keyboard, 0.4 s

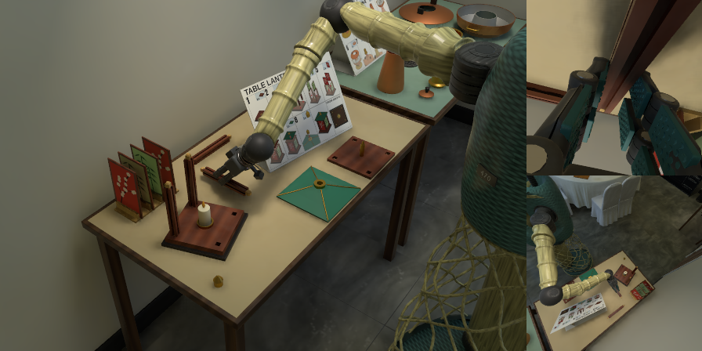R -140 1165 1446, -52 76 39, -62 -2 -79, 22. Base. Camera 1222, -1 63 78, 100 1 0

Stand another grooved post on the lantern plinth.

> d4 r73 s42 k19 e24 j15 x22
